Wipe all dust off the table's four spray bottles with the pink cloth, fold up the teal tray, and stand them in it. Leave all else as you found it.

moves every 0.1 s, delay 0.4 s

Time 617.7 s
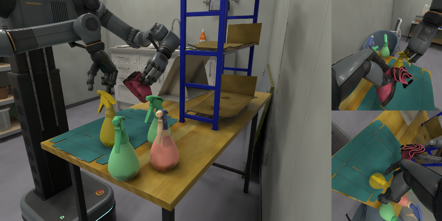C519 R439551453490586449558546567042t516506623i527586625m506543575r487540567e356509414 L473548480437577489482499598005t518472624i524450625m506452625r488455620e455513586

R502486508
R503485507502500500500
R503486502506501499500
R504488495512501497500
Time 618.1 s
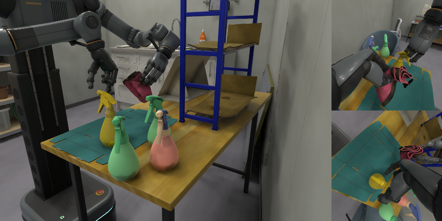C519 R439548454490586449558547567042t517506623i527586625m506543575r487540567e357508415 L473548480437577489482499598005t518472624i524450625m506452625r488455620e455513586

R504491486519502495500
R504493481523503495500
R505495479523504495500
R505496482521503495500
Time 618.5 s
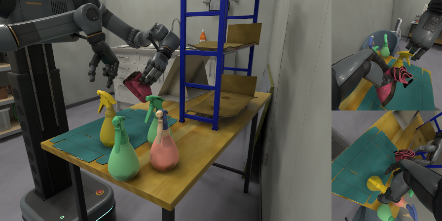C519 R441543456490589455559542569042t517506623i527586625m506543575r487540567e359508415 L474548480437577489482499598005t518472624i524450625m506452625r488455620e455513586

R504497486516502496500
R502498490511502497500
R501499495506501498500
hold
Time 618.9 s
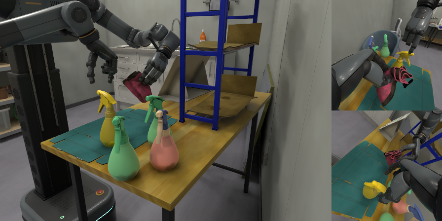C519 R443540449496599486564513576042t517506623i527586625m506543575r487540567e349510413 L473548480437577489482499598005t518472624i524450625m506452625r488455620e455513586

hold
hold
hold
Ri500501500
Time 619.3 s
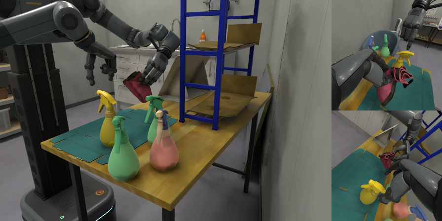C519 R444539446500600500565500576042t517506623i527586625m506543575r487540567e344512413 L473548480437577489482499598005t518472624i524450625m506452625r488455620e455513586

Rt500498501i500504501m500500504r500500501
Rt500493501i501509501m500504520r500499513
Rt500486500i501515500m500526541r500511539
Rt501485498i501515498m500549542r497547552
Rt501489498i501510498m500557527r495564539
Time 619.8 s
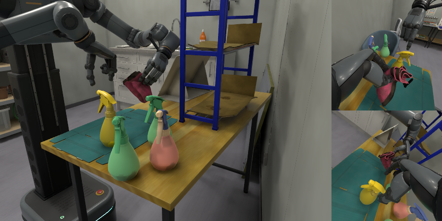C519 R444540446500600500565500576042t517506623i527586625m506543575r487540567e344512413 L473548480437577489482499598005t518472624i524450625m506452625r488455620e455513586

Rm500534510r496548516
Rm500518500r498523500
Rm500508499r499511498
R500501500t500502501i499494501m500499499r500503498
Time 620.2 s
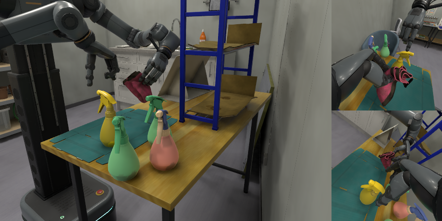C519 R444540446500600500565500576075t517493623i529602625m506566616r487551607e344512413 L473548480437577489482499598005t518472624i524450625m506452625r488455620e455513586

R501508501500498500500t500504501i499491501m500495500r500498499
R502515501500496500500m500495500r500497499
R503521501t500507501i499495500m500495500r500496500
R503525501i499495500m500495500r500495500
